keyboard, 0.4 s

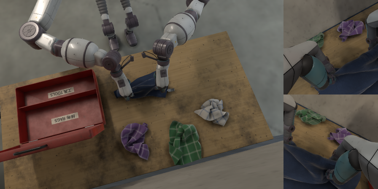R -109 1175 367, 14 99 -2, 22 -5 -97, 0, tips 21 42 152, 30 64 155, 6 60 153. L 51 1163 401, -12 99 -9, -21 6 98, 0, tips 21 -42 153, 30 -60 154, 6 -59 153. Base. Camera 2020, -3 96 29, 100 4 0

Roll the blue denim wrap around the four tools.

R> z59 thumb -1 -41 3 index 0 40 3 middle 0 34 2 L> r1 z56 thumb -2 37 4 index 1 -42 5 middle -1 -33 2
